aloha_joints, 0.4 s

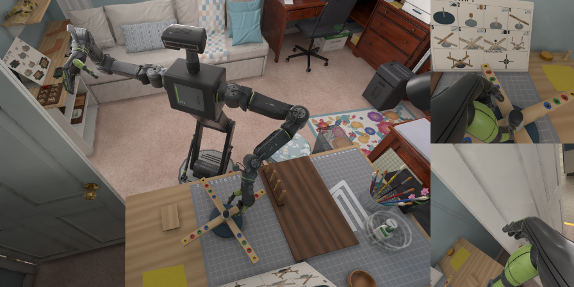R joints 82 86 -21 112 -77 85 -89, 371 -336 1386, 40 77 -49, 84 -52 -13, 96, tips 15 -12 123, 21 106 124, 4 106 125, -13 107 122, -28 104 102. L joints 68 89 -83 118 35 -39 119, 496 393 1007, 49 -46 -75, -68 -73 1, 28, tips 15 -17 124, 15 -76 125, 6 -43 74, -10 -40 66, -22 -39 59. Torso joints 464. Base. Camera 854 493 1970, -54 -26 -80, -39 92 -3
[1.185, 1.552, -1.457, 2.056, 0.609, -0.684, 2.085, 0.29, 0.015, -0.017, 0.124, 0.015, -0.076, 0.125, 0.006, -0.043, 0.074, -0.010, -0.040, 0.066, -0.022, -0.039, 0.059, 1.435, 1.502, -0.362, 1.956, -1.343, 1.486, -1.557, 1.00, 0.015, -0.012, 0.123, 0.021, 0.106, 0.124, 0.004, 0.106, 0.125, -0.013, 0.107, 0.122, -0.028, 0.104, 0.102, 0.464, 0.000, 0.000, 0.000]

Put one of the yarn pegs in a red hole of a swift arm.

[1.220, 1.605, -1.406, 1.985, 0.802, -0.648, 1.902, 0.20, 0.015, -0.023, 0.124, 0.015, -0.070, 0.125, 0.006, -0.043, 0.074, -0.010, -0.040, 0.066, -0.021, -0.038, 0.059, 1.435, 1.503, -0.362, 1.957, -1.342, 1.486, -1.557, 1.00, 0.015, -0.012, 0.123, 0.021, 0.106, 0.124, 0.004, 0.106, 0.125, -0.013, 0.107, 0.122, -0.028, 0.104, 0.102, 0.464, 0.000, 0.000, 0.000]
